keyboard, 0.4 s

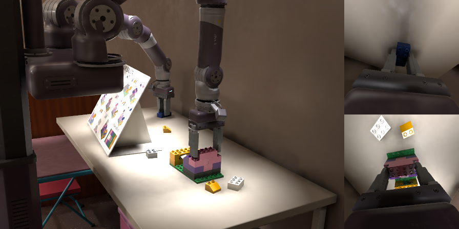R 105 395 1033, 0 100 0, -86 1 -51, 72. L -31 459 1685, 3 100 3, -70 0 71, 30. Base. Camera 481, 0 27 96, 100 -2 0

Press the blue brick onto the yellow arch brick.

R> d1 r28 s4 e1 L> d4 r20 s28 x10
